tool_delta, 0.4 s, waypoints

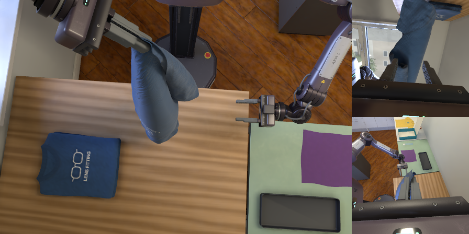R -52 411 182, 74 64 -21, -18 -10 -98, 3. L 239 949 162, -99 12 5, -5 0 -100, 55. Base. Camera 2074, 1 99 14, 100 -1 0

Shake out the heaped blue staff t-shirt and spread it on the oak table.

R515498489506502485497 L508498503500497500500 B499501500
